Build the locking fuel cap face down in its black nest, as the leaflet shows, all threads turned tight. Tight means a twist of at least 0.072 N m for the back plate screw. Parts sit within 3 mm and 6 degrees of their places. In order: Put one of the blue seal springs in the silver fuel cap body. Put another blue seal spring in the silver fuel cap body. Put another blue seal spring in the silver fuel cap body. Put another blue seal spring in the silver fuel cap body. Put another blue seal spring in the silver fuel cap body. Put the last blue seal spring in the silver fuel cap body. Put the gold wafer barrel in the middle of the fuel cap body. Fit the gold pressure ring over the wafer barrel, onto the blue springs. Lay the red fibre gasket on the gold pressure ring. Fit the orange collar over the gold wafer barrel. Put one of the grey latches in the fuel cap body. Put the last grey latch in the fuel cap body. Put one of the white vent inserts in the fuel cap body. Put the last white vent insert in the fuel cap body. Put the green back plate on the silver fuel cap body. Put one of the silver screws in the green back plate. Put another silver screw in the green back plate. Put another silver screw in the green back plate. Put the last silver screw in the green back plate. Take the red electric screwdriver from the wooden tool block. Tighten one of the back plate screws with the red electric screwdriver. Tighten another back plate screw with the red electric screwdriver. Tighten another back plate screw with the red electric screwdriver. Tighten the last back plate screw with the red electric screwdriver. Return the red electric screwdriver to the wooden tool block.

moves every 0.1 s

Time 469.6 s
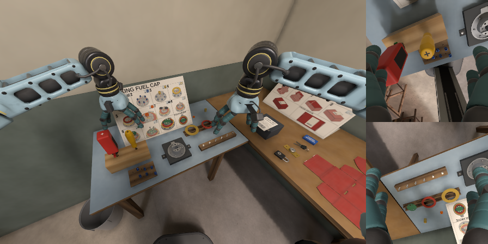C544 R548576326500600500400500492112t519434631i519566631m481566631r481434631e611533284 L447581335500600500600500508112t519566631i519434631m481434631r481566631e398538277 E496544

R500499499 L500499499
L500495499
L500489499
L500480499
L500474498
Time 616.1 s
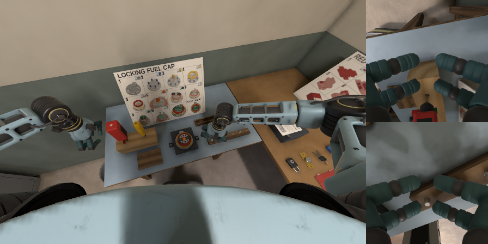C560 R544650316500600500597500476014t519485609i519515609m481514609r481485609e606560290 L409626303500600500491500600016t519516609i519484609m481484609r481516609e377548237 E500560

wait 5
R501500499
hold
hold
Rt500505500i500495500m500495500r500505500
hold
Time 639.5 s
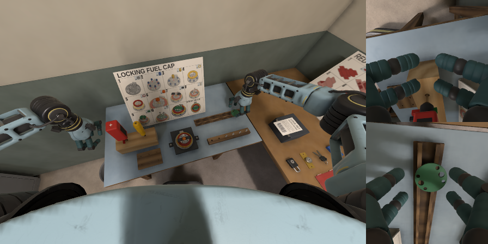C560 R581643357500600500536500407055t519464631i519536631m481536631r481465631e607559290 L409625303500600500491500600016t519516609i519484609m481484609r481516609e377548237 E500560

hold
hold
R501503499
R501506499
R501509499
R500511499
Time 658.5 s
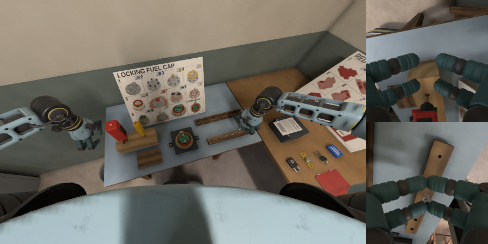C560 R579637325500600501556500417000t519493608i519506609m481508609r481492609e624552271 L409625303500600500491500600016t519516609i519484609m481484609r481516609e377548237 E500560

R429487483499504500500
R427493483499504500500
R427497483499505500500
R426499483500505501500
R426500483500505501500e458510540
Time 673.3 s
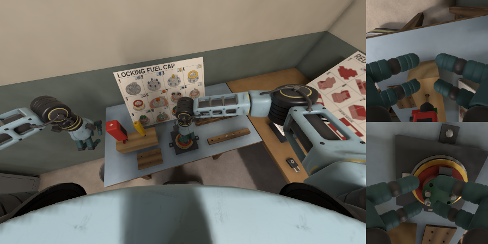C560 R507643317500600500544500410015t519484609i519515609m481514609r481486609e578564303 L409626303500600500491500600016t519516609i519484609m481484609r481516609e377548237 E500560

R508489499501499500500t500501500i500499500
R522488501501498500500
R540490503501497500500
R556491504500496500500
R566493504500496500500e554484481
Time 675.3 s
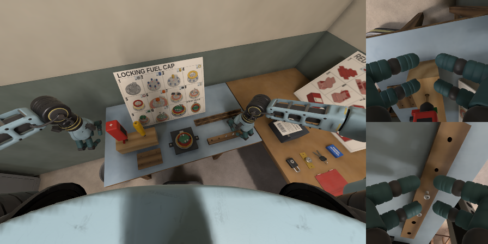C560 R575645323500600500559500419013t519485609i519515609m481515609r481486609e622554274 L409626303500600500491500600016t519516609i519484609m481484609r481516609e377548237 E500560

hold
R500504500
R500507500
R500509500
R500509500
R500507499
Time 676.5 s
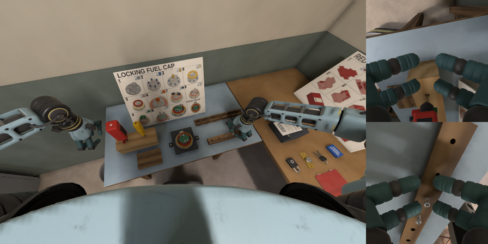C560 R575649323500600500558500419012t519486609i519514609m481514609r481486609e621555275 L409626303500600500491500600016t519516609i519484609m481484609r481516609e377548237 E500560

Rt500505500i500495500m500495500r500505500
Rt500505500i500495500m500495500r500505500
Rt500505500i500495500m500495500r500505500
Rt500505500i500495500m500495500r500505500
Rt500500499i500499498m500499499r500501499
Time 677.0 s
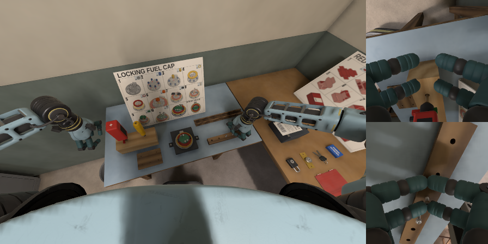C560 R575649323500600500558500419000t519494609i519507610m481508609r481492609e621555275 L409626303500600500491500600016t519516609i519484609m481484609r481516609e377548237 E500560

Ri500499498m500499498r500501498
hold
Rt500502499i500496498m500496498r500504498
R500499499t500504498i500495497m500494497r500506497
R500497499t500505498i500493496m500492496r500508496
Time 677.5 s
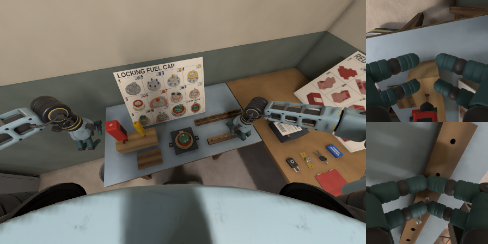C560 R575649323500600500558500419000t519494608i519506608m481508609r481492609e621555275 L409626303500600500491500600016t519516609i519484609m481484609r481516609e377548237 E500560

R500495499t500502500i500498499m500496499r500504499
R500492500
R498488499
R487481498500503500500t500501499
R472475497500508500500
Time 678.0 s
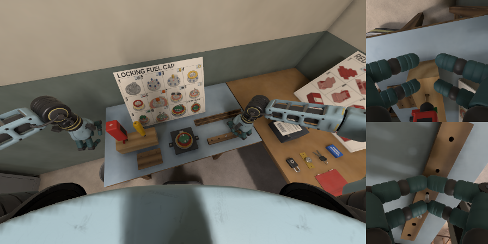C560 R574646323500600500558500419000t519494609i519506609m481508610r481493610e622554274 L409626303500600500491500600016t519516609i519484609m481484609r481516609e377548237 E500560

R454471495500512499500i500498498
R440471494500515499500e480496529
R430476493500517500500t500501499e472499536
R425483492500518500500e462502542
R422490491500518500500
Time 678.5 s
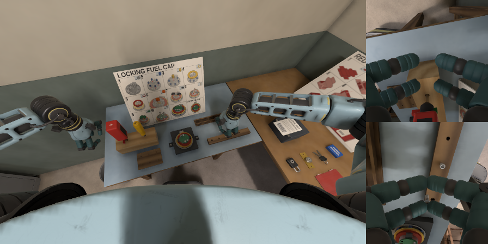C560 R553636321501600500542500409000t519494609i519506609m481508610r481493610e614553285 L409626303500600500491500600016t519516609i519484609m481484609r481516609e377548237 E500560

R422496491500518500500i500499499
R422500491500518501500
R423504490500518501500t500500499
R430505491500517501500
R440507492500514501500
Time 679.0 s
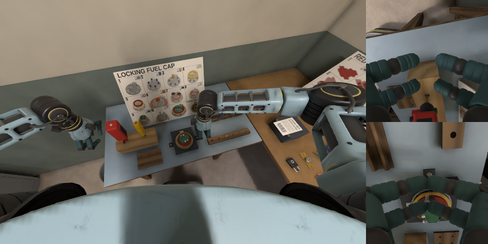C560 R523636318501600500519500402000t519493608i519507609m481508610r481493610e593559299 L409626303500600500491500600016t519516609i519484609m481484609r481516609e377548237 E500560

R460508495500510501500
R478510496t500501500i500498499
R492508498
hold
hold
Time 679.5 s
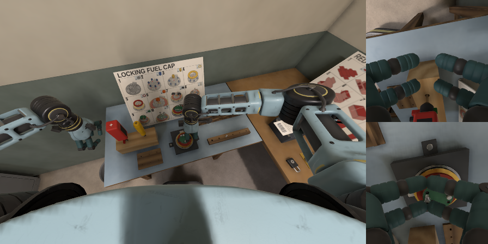C560 R513639317501600500510499401000t519493609i519506609m481508610r481493610e585562302 L409626303500600500491500600016t519516609i519484609m481484609r481516609e377548237 E500560

hold
hold
R501501499
R502502499
R502504499
R502504499t500502499
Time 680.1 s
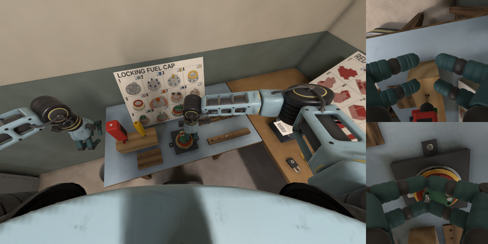C560 R513640317501600500510500401000t519493609i519506609m481508610r481493610e585563302 L409626303500600500491500600016t519516609i519484609m481484609r481516609e377548237 E500560

R501505499
R501504499501500501500
R501503499
hold
hold
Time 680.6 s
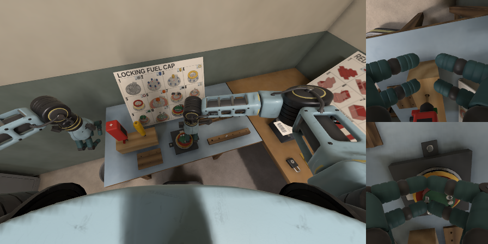C560 R513641317500600500510500401000t519494608i519507609m481508610r481493610e585563301 L409626303500600500491500600016t519516609i519484609m481484609r481516609e377548237 E500560

Rt500501499
hold
hold
R500503499
R500505499
R500505499
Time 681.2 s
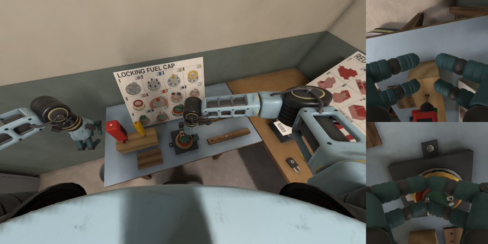C560 R513642317500600500510500401000t519494608i519507609m481508610r481493610e585564301 L409626303500600500491500600016t519516609i519484609m481484609r481516609e377548237 E500560

R500503499
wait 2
Rt500500499i500499499m500497497r500503497
Rt500498500i500501499m500499498r500501498
Rt500494500i500506500m500504498r500496498
Rt500492501i500509501m500507499r500493499
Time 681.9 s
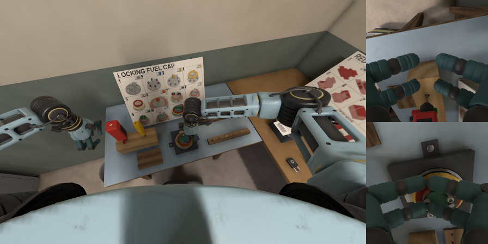C560 R513643317500600500510500401003t519490608i519509608m481509609r481491609e584564301 L409626303500600500491500600016t519516609i519484609m481484609r481516609e377548237 E500560

Rt500493501i500508501
hold
R501499499i500502500
R501495499
R504490499500499500500t500501500i500499500
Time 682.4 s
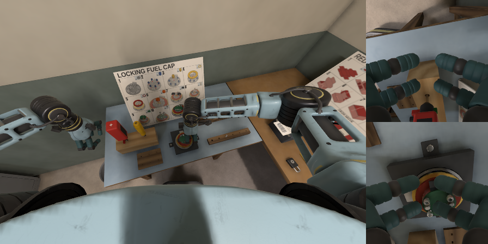C560 R513642317500600500510500401015t519485609i519515609m481514609r481486609e584564301 L409626303500600500491500600016t519516609i519484609m481484609r481516609e377548237 E500560

R518488501500493500500
R535489502500487500500e529485493
R555491504500480500500
R568493504500475500500
R576496505499472499500
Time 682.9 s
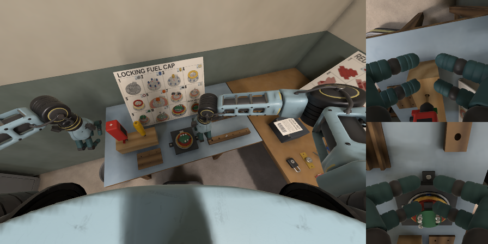C560 R529639318499600501531501405013t519486609i519514609m481514609r481485609e596559298 L409625303500600500491500600016t519516609i519484609m481484609r481516609e377548237 E500560

R578499505499471499500
R579504504499470499500
R577509504500470500500
R570512503500473500500e535491465
R559514503500477500500
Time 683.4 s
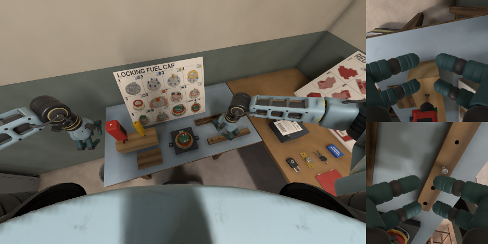C560 R557641320499600500564500423013t519486609i519514609m481514609r481485609e615554284 L409625303500600500491500600016t519516609i519484609m481484609r481516609e377548237 E500560

R540514501500484499500
R522513500
R509510499
hold
hold
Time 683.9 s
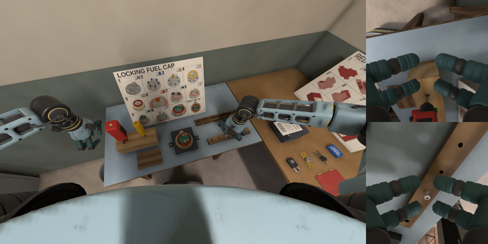C560 R565645321500600500572500431013t519486609i519514609m481514609r481485609e618554279 L409625303500600500491500600016t519516609i519484609m481484609r481516609e377548237 E500560

hold
hold
R500503500
R500506500
R500508500
R500509499
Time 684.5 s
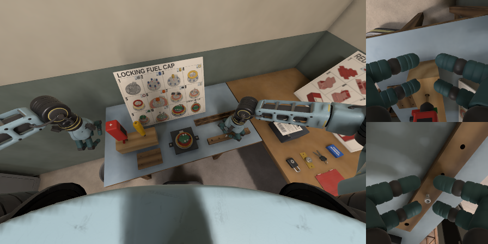C560 R565647321500600500572500431013t519486609i519514609m481514609r481485609e618555280 L409625303500600500491500600016t519516609i519484609m481484609r481516609e377548237 E500560

hold
hold
R501501499
hold
hold
Rt500505500i500495500m500495500r500505500
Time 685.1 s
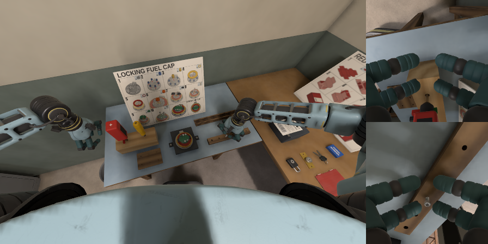C560 R565648321500600500572500431013t519486609i519514609m481514609r481485609e617556280 L409625303500600500491500600016t519516609i519484609m481484609r481516609e377548237 E500560

hold
Rt500505500i500495500r500505500
Rt500505500i500495500m500495500r500505500
Rt500505500i500495500m500495500r500505500
Rt500505500i500495500m500495500r500505500
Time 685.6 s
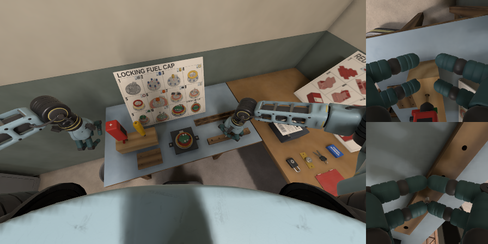C560 R565648321500600500572500431000t519494610i519507609m481508609r481492609e617556280 L409625303500600500491500600016t519516609i519484609m481484609r481516609e377548237 E500560

Rt500501499i500498499m500499499r500501499
Rt500501498i500498498m500498498r500502498
hold
Rt500502499i500497498m500497498r500503498
R500499499t500502499
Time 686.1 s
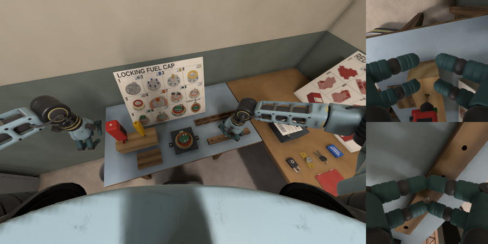C560 R565648321500600500572500431000t519494609i519507609m481508609r481492609e617556280 L409625303500600500491500600016t519516609i519484609m481484609r481516609e377548237 E500560

R500496499
R500493499
R501490499
R494485497500502500500
R481479495500506500500
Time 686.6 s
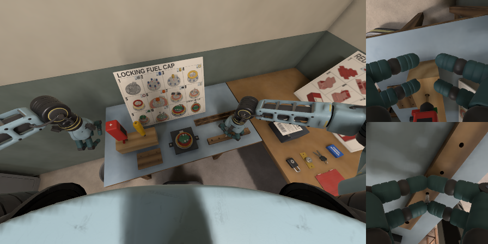C560 R564645321500600500571500430000t519494609i519507609m481508609r481492609e618555280 L409625303500600500491500600016t519516609i519484609m481484609r481516609e377548237 E500560

R465474492501511500500i500498498
R450472489500515500500t500501499
R440474486500517500500e475499528
R433479484500518501500e467501533
R429486483500519501500e457504537
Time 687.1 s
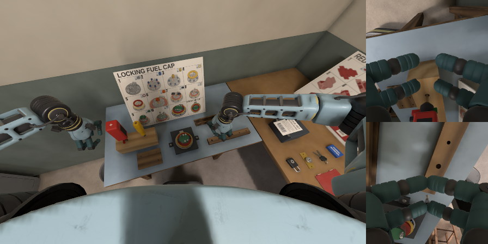C560 R544636316500600500556500417000t519494609i519507609m481508609r481492609e612554287 L409625303500600500491500600016t519516609i519484609m481484609r481516609e377548237 E500560

R427492483500519501500
R427495482500519501500
R427496482500519501500
R433500484500517501500
R444506486500514501500
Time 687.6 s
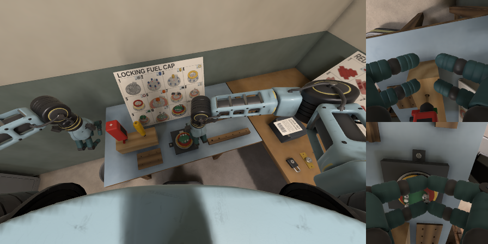C560 R517635310501600500534500406000t519494609i519507609m481508609r481492609e592558300 L409626303500600500491500600016t519516609i519484609m481484609r481516609e377548237 E500560

R460511489500510501500
R477514493i500499498
R490512496
Rt500500499i500499499
hold
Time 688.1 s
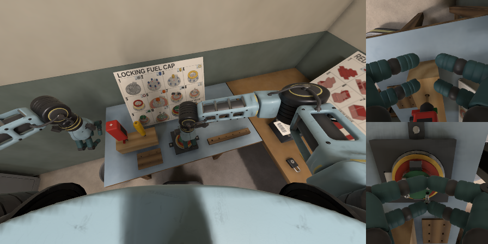C560 R509639308500600500528500404000t519494608i519507608m481508609r481492609e582562302 L409625303500600500491500600016t519516609i519484609m481484609r481516609e377548237 E500560

R501501499
hold
Ri500498499
hold
R501500499t500501499
R501502499
R501503499
R501504499t500501500
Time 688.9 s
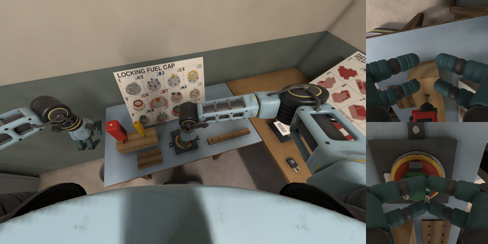C560 R509640308500600500528500404000t519493608i519507608m481508609r481492609e582563302 L409626303500600500491500600016t519516609i519484609m481484609r481516609e377548237 E500560

R501504499
R501505499500501500500
hold
hold
hold
R501500499t500502499
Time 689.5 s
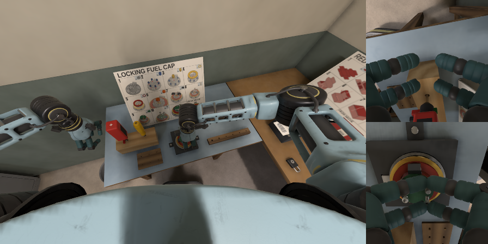C560 R509641308500600500527500404000t519494608i519507608m481508609r481492609e582564302 L409626303500600500491500600016t519516609i519484609m481484609r481516609e377548237 E500560

Ri500498499
hold
hold
R501503499
R500505499
R500505499
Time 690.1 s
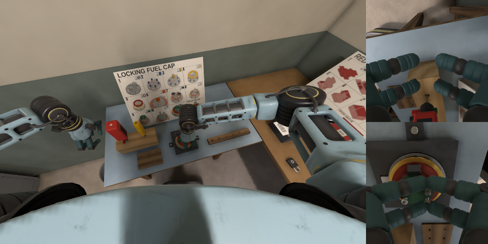C560 R509642308500600500527500404000t519494608i519507608m481508609r481492609e582564302 L409626303500600500491500600016t519516609i519484609m481484609r481516609e377548237 E500560

hold
Rt500501499
hold
R501500499
Rt500501500
R501500499i500499499
hold
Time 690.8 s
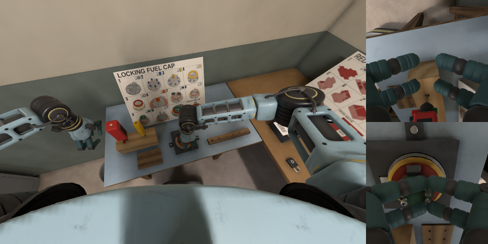C560 R509643308500600500527500404000t519494609i519507608m481508609r481493609e582565302 L409626303500600500491500600016t519516609i519484609m481484609r481516609e377548237 E500560

Lt500505507i500494507m500494507r500505507
Lt500520518i500479519m500479519r500520519
Ri500498499 Lt500537521i500461522m500461522r500538522
Lt500542515i500459517m500459517r500541517
Li500466506m500466506r500534506
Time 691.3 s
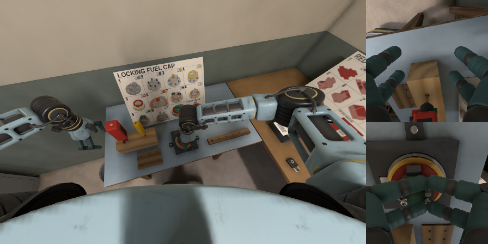C560 R509643308500600500527500404000t519494609i519507609m481508609r481493609e582565302 L409626303500600500491500600080t519549631i519453631m481453631r481546631e377548237 E500560

Lt500514500
Lt500506499i500491499
hold
Rt500500499 L501497499t500496500i500506500m500506500r500494500
Rt500498500i500501500m500499499r500501499 L503488499500499500500t500488500i500512500m500512500r500488500
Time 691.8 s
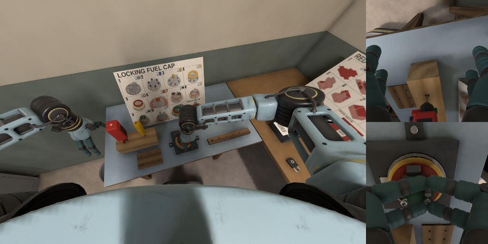C560 R509643308500600500527500404000t519494609i519507609m481508609r481493609e582565302 L409625303500600500491500600112t519565631i519435631m481435631r481564631e377548237 E500560

R501499499t500494500i500505500m500503499r500496499 L506477500500498500500m500512500
R501495499t500491501i500508501m500506500r500493500 L509462500500496500500t500490500i500511500m500511500r500489500
R502489499m500507500 L512451500500495500500t500489500i500511500m500511500r500489500
R509479498t500496500i500505500 L514442500500494500500t500489500i500511500m500511500r500489500
R519470497 L516438501500494500500t500490500i500511500m500511500r500489500
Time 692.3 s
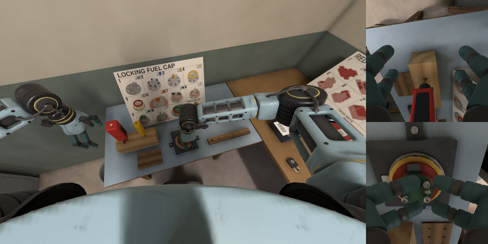C560 R510640308500600500527500404013t519485609i519514609m481514609r481486609e583563302 L412612304500600501486499599078t519546632i519452631m481453631r481547632e378547236 E500560

R531461496m500501500 L518439500499494500500t500499500i500502500m500502500r500498500
R542458494i500499500e541471489 L522442501499494500500t500494500i500511500m500511500r500489500
R552461493i500499500e550472481 L529449501499494500500t500499500i500502500m500502500r500498500
R560469492 L536459502499494500500t500492499i500512499m500512499r500488499
R565481491 L545477503500494500500t500500499i500500499m500501499r500500499
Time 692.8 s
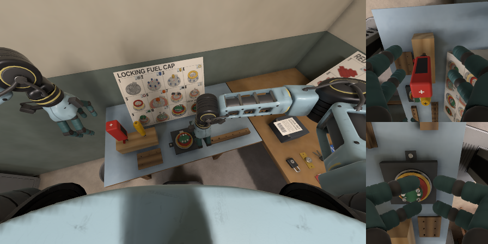C560 R525626307499600501527501404013t519485609i519514609m481515609r481486609e599554297 L421591304500600500478500598062t519540631i519461631m481462631r481538632e377545242 E500560

R568492491 L550494504500494500500t500494499i500509499m500509499r500491499
R565500491 L547508504500494500500t500502500i500497500m500496500r500504500
R558503492 L539515502
R540503494 L525513501
R523502495 Lt500501500i500497500
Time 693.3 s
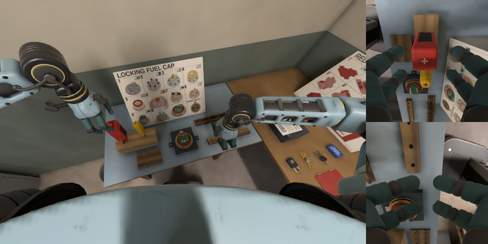C560 R547625304499600500527501404013t519485609i519514609m481515609r481486609e618551280 L436592306499600500472500596060t519539631i519463631m481462631r481538631e379541256 E500560

L505503499500499499500e501496503
R503500499500500499500
R501500499
hold
hold
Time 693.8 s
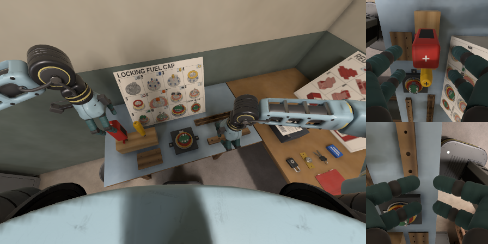C560 R550625304500600500527500404013t519485609i519514609m481515609r481486609e619551278 L438593306500600500471500596061t519539631i519461631m481461631r481539631e380540256 E500560

hold
L499511498
L499522498500501500500
L499533498
L499538498
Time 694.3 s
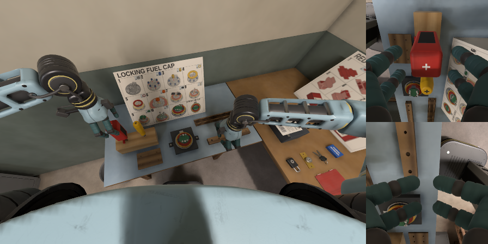C560 R550625304500600500527500404013t519485609i519514609m481515609r481486609e619551279 L438599306500600500471500596061t519539631i519461631m481461631r481539631e380541256 E500560

L500538498501501500500
L500533498
L500523498501501500500
hold
hold
